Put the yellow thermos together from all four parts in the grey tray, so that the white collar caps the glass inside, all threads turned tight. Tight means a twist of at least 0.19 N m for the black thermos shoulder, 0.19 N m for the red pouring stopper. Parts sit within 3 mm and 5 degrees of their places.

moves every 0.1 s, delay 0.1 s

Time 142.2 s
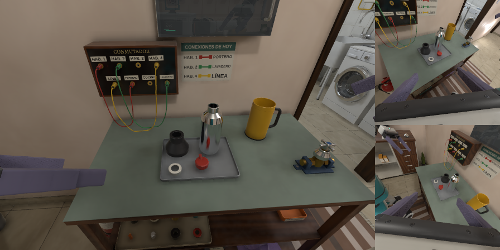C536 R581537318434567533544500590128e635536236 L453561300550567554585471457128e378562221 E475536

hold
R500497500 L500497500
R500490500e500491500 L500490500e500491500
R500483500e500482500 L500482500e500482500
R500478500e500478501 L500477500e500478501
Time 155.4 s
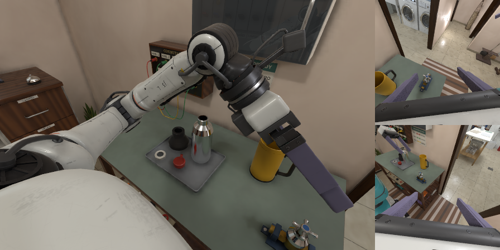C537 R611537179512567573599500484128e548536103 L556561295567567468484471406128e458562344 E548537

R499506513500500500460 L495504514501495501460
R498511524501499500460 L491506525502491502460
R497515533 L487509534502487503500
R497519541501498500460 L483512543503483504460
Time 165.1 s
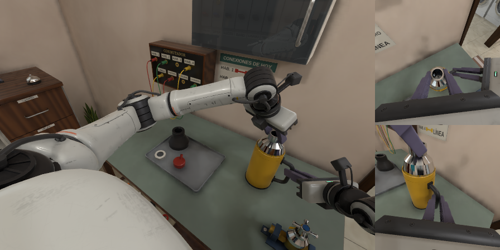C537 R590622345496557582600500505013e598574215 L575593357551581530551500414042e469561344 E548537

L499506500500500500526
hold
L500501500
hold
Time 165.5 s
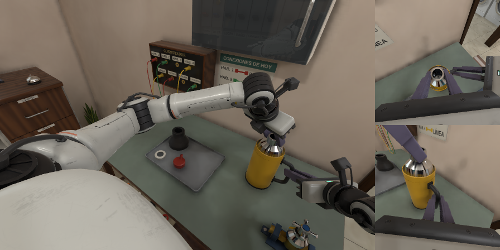C537 R590622345496557582600501505013e598574215 L575595357551581530551500414042e468562343 E548537

R500500500
hold
hold
hold
L499494500500500500493
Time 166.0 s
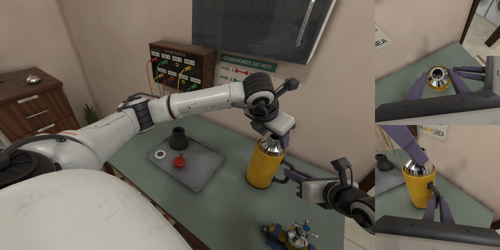C537 R590622345496557582600501505013e598574215 L575596357551581530551500414068e468562343 E548537

L497486501
L490477503500499500500
L481473505500497500500
L469476509500495500500
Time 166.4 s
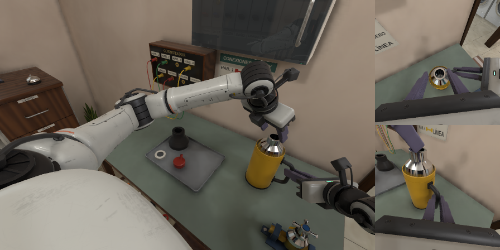C537 R590622345496557582600501505013e598574215 L571588358551581531552500415061e467560344 E548537

L458483513500494500500
L450496515500493500500
L446507516500492501500
L445515516499492501500
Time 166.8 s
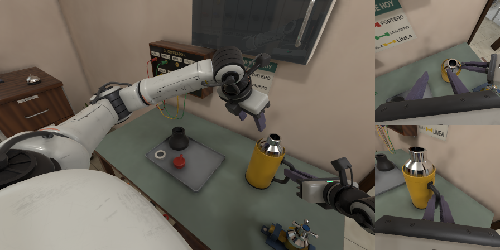C537 R590622345495557582600501505013e598574215 L552583364548580536561500420061e453556346 E548537

L446519516499492500500
L446522516500492500500
L447524516500492501500
L448526515500492501500
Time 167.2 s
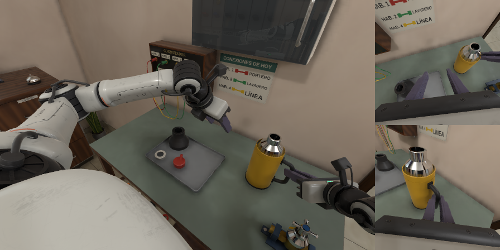C537 R590622345496557582600501505013e598574215 L528592371543580542570500429061e428552340 E548537

L449527515500492500500
L449528515499492500500
L449529515499492501500
L450531514500492501500
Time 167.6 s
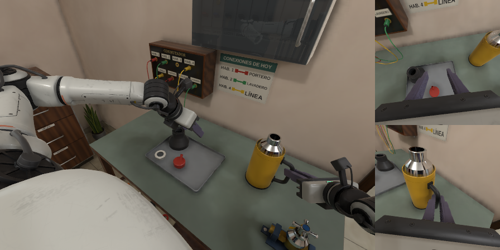C537 R590622345496557582600501505013e598574215 L505604378537581546578500438061e409539331 E548537

L451532514500492500500
L452534514500492500500
L454535513500492500500
L461533511500493501500
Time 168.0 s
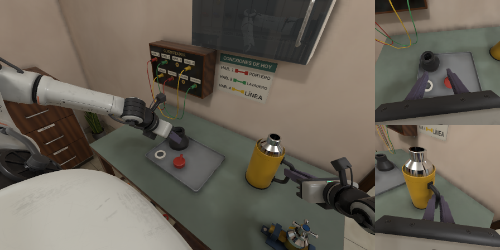C537 R590622345496557582600501505013e598574215 L486617383532581550585500447061e402529324 E548537

L469529509500495501500
L479522505500497500500
L488515503500498500500
L495507501
